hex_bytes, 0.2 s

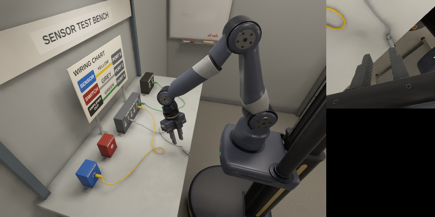R 57 620 516, 22 94 -26, 78 -1 63, 30. Base. Camera 1583, -1 64 77, 100 2 0

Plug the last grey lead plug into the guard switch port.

7E78808077B97F772BB94800800800
